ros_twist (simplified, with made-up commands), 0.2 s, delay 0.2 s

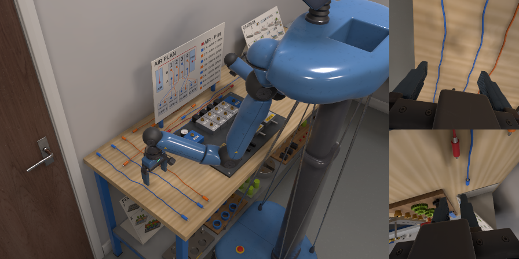R 564 -426 94, 11 -66 -74, 99 1 13, 24. L 385 458 85, 0 0 -100, 0 -100 0, 94. Base. Camera -411 1165 1279, 48 -58 -66, -76 -65 2

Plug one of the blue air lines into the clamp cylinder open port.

right_twist: {linear: {x: 0.061, y: -0.073, z: -0.061}, angular: {x: -0.21, y: 0.16, z: 0.28}}
right_gripper: {position: 0.024}
left_twist: {linear: {x: 0.000, y: 0.000, z: 0.000}, angular: {x: 0.00, y: 0.00, z: 0.00}}
left_gripper: {position: 0.094}
cmd_vel: {linear: {x: 0.000, y: 0.000}, angular: {z: 0.00}}
